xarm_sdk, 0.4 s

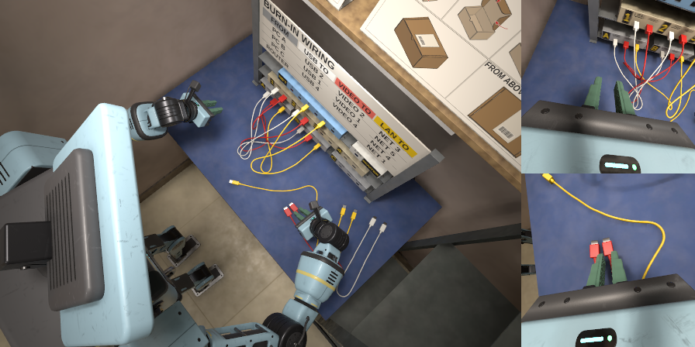R 514 -205 36, 3 62 -79, 100 -5 0, 13. L 514 243 185, 72 0 -70, -1 -100 0, 24. Base. Camera 285 -251 1166, 19 21 -96, 76 -65 0
right.set_servo_cartesian([514.2, -205.4, 35.8, -179.8, -38.0, 86.9])
right.set_gripper_position(98)
left.set_servo_cartesian([513.5, 243.2, 185.5, -179.6, -45.7, -0.6])
left.set_gripper_position(184)
base.move(0.0, 0.0, 0.0)

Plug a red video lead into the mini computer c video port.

right.set_servo_cartesian([517.3, -216.0, 20.4, -179.9, -38.0, 86.9])
right.set_gripper_position(99)
left.set_servo_cartesian([513.6, 243.2, 185.5, -179.6, -45.7, -0.6])
base.move(0.1, -0.2, 0.0)
